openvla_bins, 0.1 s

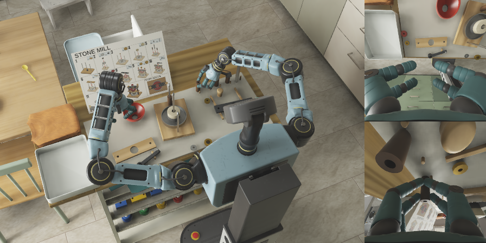R 96 -179 2024, -46 50 73, 3 83 -55, 0, tips 19 -9 128, 19 5 127, -19 16 130, -19 -16 130. L -244 -15 1625, 0 55 84, 92 -32 21, 28, tips 19 23 110, 19 -22 109, -19 -22 109, -19 22 109. Base. Camera 1649, 1 -55 -83

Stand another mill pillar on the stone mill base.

128 126 125 128 128 128 0 128 128 128 128 128 128 128 128 128 128 128 128 128 128 128 128 128 128 66 128 128 128 128 128 128 128 128 128 128 128 128 128 128 128
